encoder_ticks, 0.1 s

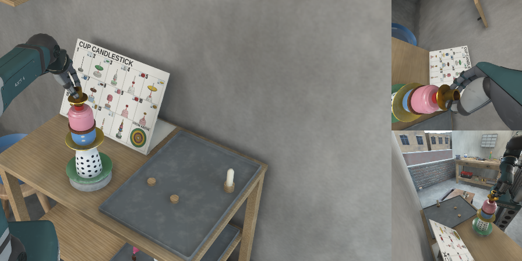R joints -74 -5 103 42 -28, 194 467 352, 31 3 -95, -11 99 0, 25, tips 15 28 124, 24 66 126, 7 69 126. Torso joints 501. Base. Camera 422 -650 1121, 8 76 -64, 100 -9 3
1203,1988,3220,2524,1725,25,15,28,124,24,66,126,7,69,126,501,0,0,2048

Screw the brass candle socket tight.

1203,1989,3220,2524,1725,6,19,59,113,21,53,121,5,53,119,501,0,0,2048
